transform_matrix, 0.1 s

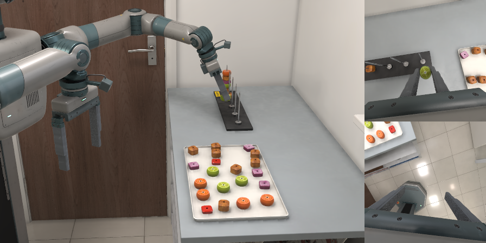R 486 -190 1075, 0 0 -100, 0 -100 0, 128. L 595 626 965, 36 18 -91, 46 -89 0, 37. Base. Camera 1161 -1058 1644, -37 83 -41, 91 41 0
right matrix: 1.000 0.000 -0.002 0.486 0.000 -1.000 -0.001 -0.190 -0.002 0.001 -1.000 1.075; gripper: 0.128
left matrix: 0.812 0.459 0.362 0.595 0.421 -0.889 0.182 0.626 0.405 0.004 -0.914 0.965; gripper: 0.037
base: 0.000 0.000 0.000

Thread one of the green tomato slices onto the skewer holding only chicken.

right matrix: 1.000 0.000 -0.001 0.486 0.000 -1.000 0.000 -0.191 -0.001 0.000 -1.000 1.075
left matrix: 0.810 0.462 0.360 0.572 0.422 -0.887 0.188 0.696 0.406 -0.001 -0.914 0.981
